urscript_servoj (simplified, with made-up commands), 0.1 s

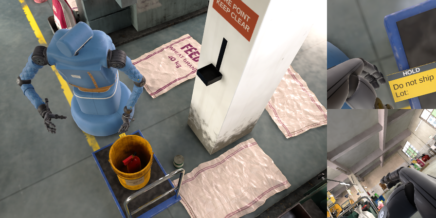R joints 23 43 -35 120 -130 -15 -124, 551 -99 695, 26 97 4, 89 -25 39, 96, tips 17 -13 122, 29 106 123, 6 107 125, -18 107 121. L joints 8 26 -50 63 -27 -9 -135, 303 213 156, 70 -53 -47, 38 -28 88, 43, tips 17 -16 123, 26 -76 125, 6 -76 125, -15 -75 121. Torso joints 63. Camera 1448 570 2256, -55 0 -83, -4 100 2
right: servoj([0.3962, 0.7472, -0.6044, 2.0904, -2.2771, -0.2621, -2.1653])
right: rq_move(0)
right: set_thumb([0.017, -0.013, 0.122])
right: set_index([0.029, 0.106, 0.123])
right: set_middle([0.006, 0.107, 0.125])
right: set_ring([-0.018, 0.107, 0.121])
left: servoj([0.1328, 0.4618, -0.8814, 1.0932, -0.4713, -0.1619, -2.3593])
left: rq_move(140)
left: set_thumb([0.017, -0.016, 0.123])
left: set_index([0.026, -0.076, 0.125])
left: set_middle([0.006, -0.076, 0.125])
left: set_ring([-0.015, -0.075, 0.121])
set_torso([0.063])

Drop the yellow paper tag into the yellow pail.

left: servoj([0.1696, 0.4878, -0.9178, 1.0847, -0.4362, -0.1536, -2.3479])
left: rq_move(164)
left: set_thumb([0.017, -0.020, 0.123])
left: set_index([0.026, -0.071, 0.125])
left: set_middle([0.006, -0.070, 0.125])
left: set_ring([-0.015, -0.070, 0.121])
